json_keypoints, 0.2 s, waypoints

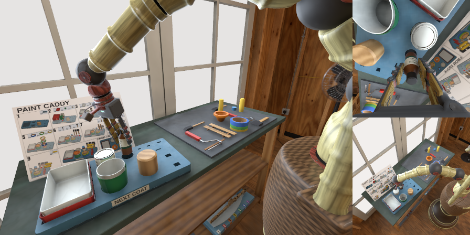R 451 581 968, 19 -18 -97, 69 73 0, 43. Base. Camera -153 516 1278, 89 -24 -38, -27 -96 -4
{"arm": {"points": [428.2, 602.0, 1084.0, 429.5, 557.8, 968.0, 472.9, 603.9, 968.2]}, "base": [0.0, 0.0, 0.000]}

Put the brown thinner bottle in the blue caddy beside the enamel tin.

{"arm": {"points": [425.5, 602.1, 1077.0, 428.9, 560.6, 960.8, 468.7, 602.7, 961.4]}}
